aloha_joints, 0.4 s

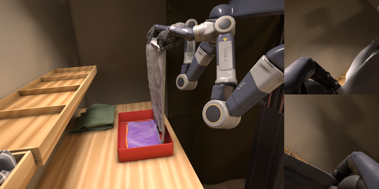R joints 51 36 19 134 56 -100 -17, 379 -408 528, 71 -9 -69, 69 -8 72, 0, tips 15 42 124, 24 47 125, 6 47 125, -10 43 56, -22 41 51. L joints -41 40 -34 122 -34 -91 31, 361 -152 515, 63 -34 -69, -61 32 -72, 0, tips 15 -45 124, 25 -51 126, 6 -45 123, -11 -43 56, -22 -42 51. Torso joints 713. Base. Camera 529 587 596, -8 -93 -35, -99 11 -6
[-0.714, 0.703, -0.598, 2.130, -0.589, -1.593, 0.536, 0.00, 0.015, -0.045, 0.124, 0.025, -0.051, 0.126, 0.006, -0.045, 0.123, -0.011, -0.043, 0.056, -0.022, -0.042, 0.051, 0.892, 0.628, 0.340, 2.331, 0.984, -1.747, -0.293, 0.00, 0.015, 0.042, 0.124, 0.024, 0.047, 0.125, 0.006, 0.047, 0.125, -0.010, 0.043, 0.056, -0.022, 0.041, 0.051, 0.713, 0.000, 0.000, 0.000]

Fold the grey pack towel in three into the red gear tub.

[-0.714, 0.705, -0.596, 2.130, -0.586, -1.594, 0.533, 0.00, 0.021, -0.085, 0.098, 0.016, -0.027, 0.114, 0.004, -0.029, 0.112, -0.011, -0.043, 0.056, -0.022, -0.042, 0.051, 0.891, 0.630, 0.339, 2.330, 0.981, -1.747, -0.293, 0.00, 0.022, 0.083, 0.098, 0.016, 0.026, 0.113, 0.003, 0.026, 0.110, -0.010, 0.044, 0.056, -0.021, 0.041, 0.051, 0.713, 0.000, 0.000, 0.000]
